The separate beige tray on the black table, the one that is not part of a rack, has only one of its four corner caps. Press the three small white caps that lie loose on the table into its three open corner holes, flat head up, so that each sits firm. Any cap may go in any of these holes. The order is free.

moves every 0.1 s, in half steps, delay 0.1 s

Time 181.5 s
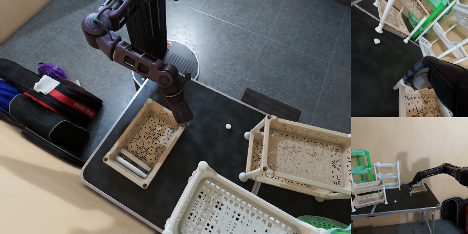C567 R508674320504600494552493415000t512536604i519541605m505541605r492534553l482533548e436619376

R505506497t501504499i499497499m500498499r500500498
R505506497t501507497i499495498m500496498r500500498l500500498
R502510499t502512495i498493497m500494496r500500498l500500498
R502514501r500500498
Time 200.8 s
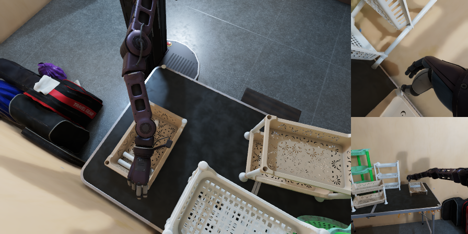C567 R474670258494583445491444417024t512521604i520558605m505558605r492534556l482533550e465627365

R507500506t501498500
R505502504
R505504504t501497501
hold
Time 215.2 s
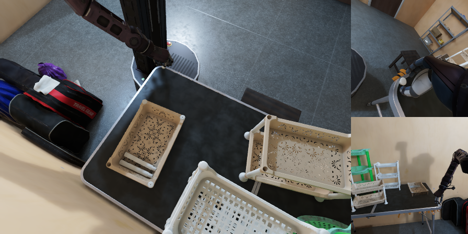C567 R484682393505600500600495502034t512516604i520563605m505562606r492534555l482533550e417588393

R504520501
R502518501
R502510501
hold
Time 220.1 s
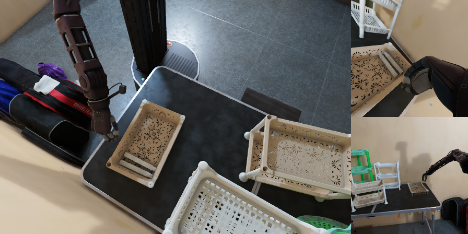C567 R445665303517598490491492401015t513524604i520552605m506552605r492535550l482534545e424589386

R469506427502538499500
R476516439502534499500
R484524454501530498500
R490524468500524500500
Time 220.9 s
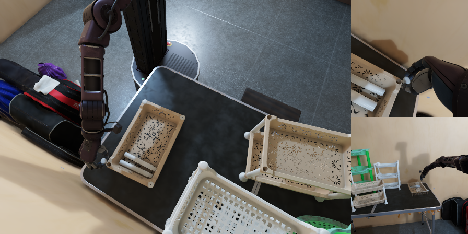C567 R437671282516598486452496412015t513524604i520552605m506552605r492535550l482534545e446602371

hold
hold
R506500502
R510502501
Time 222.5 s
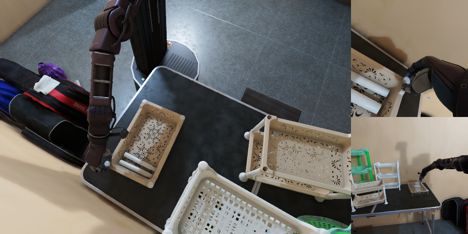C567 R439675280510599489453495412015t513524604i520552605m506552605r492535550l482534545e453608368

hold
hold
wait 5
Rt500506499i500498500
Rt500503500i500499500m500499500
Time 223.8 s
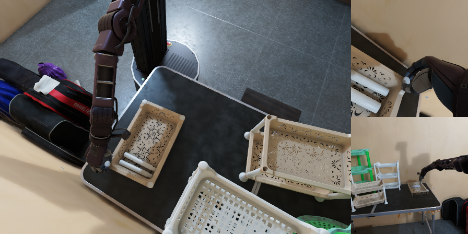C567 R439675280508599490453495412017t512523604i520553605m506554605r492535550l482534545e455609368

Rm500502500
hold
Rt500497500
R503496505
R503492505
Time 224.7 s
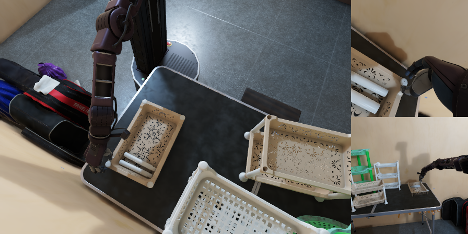C567 R439673280508599490453495412026t512519604i520557605m506557605r492535550l482534545e453607368

Rr500499502l500500501
Rr500500502l500500501
Rl500500501
hold
Rt500504500i500495500m500495500r500500501l500499502
R503496505499500504500
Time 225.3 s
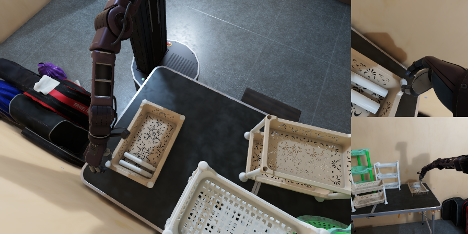C567 R439673280508599490453495412025t513520604i520558605m506558605r492533554l482534548e453606368

R505496506498502506500t500504500i500495500m500494500
R505496504498502508500t500504500i500495500m500494500
R505498504497502510500i500495500m500494500
R505498504497500512500t500503500i500494500m500494500
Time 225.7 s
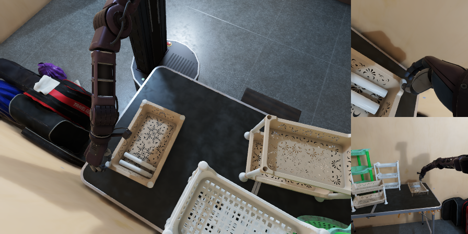C567 R439672280504599489452492413014t513525604i520552605m506552606r492533555l482533550e453605368

R505498504497500512500t500504500i500494500m500494500
R505498504495502509500t500504500i500494500m500494500
R505498504495502509500t500504500i500494499
R503496505498500508500t500504500
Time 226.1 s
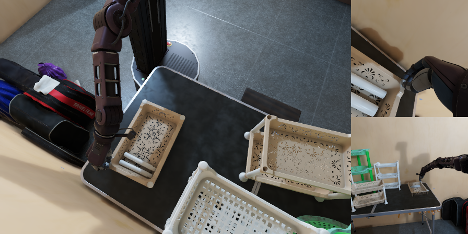C567 R439673280496599486452486413003t513529604i520545606m506544606r492533555l482533550e453604368

R503498503498500506500t500504500
R503504505t500504500
R503508505t500504500
R501506504t500504499i499499500m499497499
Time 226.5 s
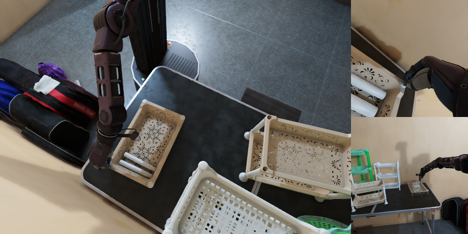C567 R439673280492598485453483414000t513533605i520542605m506542606r492533555l482533550e453604368

R498504506t501508497i498496499m499495497r500501498l501500498
R496504505t501513495i497493498m499493496r500500497
R494504505t501513494i498492497m499493496
R494504507r500500498l500500498
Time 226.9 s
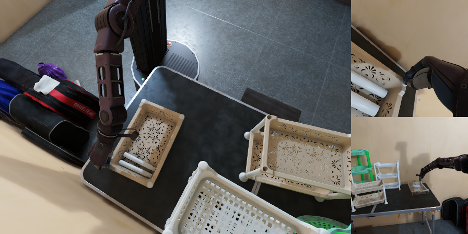C567 R439674280492598485453483414000t513536604i520542606m505541605r492534553l482533548e454605368

R494504507t501508497i499495498m500496498r500500498
R494502507t500501500i499498499m501499499r500500498l500500498
R496504507r500500498l500500498
R498510506t501507498i498495498m500496498r500501499l500501499
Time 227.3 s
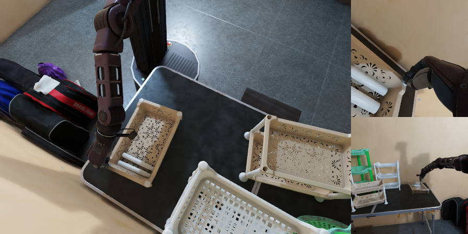C567 R438675280492598485453483414000t513537603i520542605m505541605r492533551l482533546e453605368

R501514504t501512494i498493497m499493496r499501499l500501499
R501518502r499501499l500501499
R501520502m499494497r500501498l500501498
R501520502t501510496i497492497m500495497
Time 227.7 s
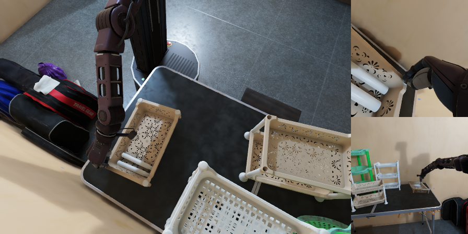C567 R438675281492598484453482414000t513538603i521542606m504540604r491534549l482534545e454606368

hold
Rr500501499
hold
R499518504
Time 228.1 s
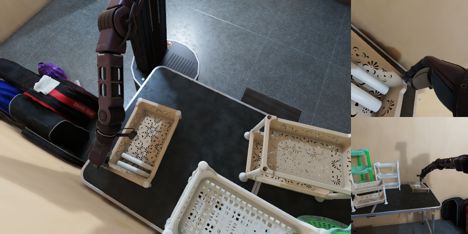C567 R438676281492598483452482414000t514540602i521543606m504538603r492535548l482535543e455607368

R499510504
R501500502
R504496501
R508490500
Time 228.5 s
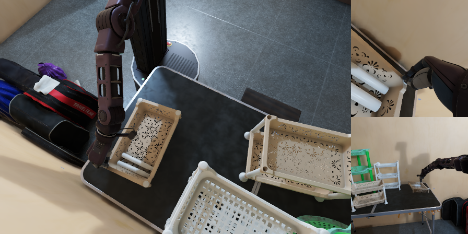C567 R438675281492598484453482414000t514539602i521543606m504538603r492536547l482535543e454606368

R510484501
R510484501
R508490502
hold
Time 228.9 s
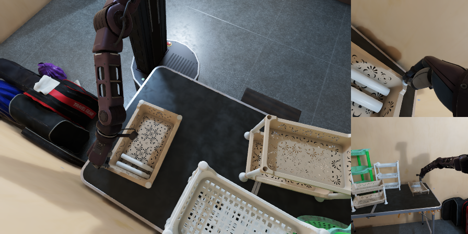C567 R439673280492598485453483414000t513539602i521542606m504538603r492536547l482535543e453604368

hold
hold
hold
R504480509
R506460516t500499500i499501500m501505501r500500501l500500501
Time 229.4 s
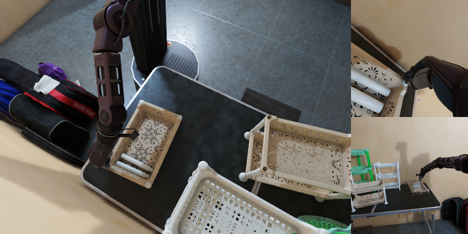C567 R439673280491599485453483414000t513539602i521542606m504538603r492536547l482535543e453604368

R506440529t499482502i500515501m501516502r500497503l501499503
R509430540t499470502i501526501m501532503r500499504l501498506
R514426554t498470502i500522500m500527502r500499504
R517430565t500482500i499516499m500518500
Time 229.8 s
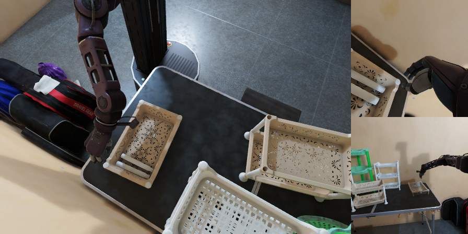C567 R441660286492598484452482414028t513520605i521560607m505560606r492534551l482533547e439599374

R517440565m500506499r500500502
R514452558r500500502l500500501
R512466545
R510478532r500500502
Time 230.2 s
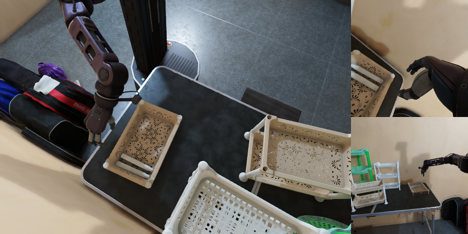C567 R444647299492598484453482414050t513508604i520570606m505571605r492534554l482533550e425598384

R506490516
R504498507
R503500503
hold
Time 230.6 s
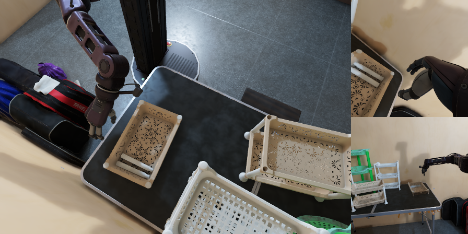C567 R445645302492598485453482414050t513508604i520570606m505571605r492534555l482533550e422597387

hold
hold
hold
hold
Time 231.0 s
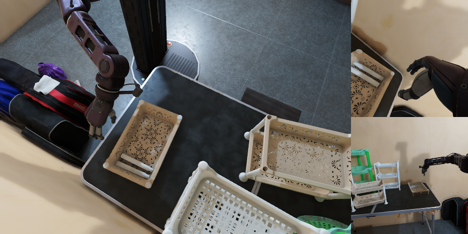C567 R445645302492598485453483414050t513508604i520570606m505571605r492534555l482533550e422597386

hold
hold
hold
hold
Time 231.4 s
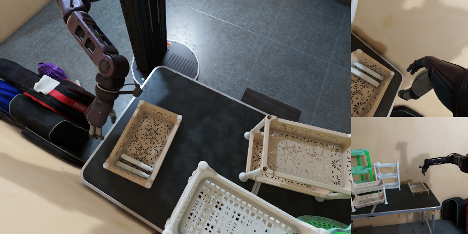C567 R445645302492598485453483414050t513508604i520570606m505571605r492534555l482533550e422597386

done
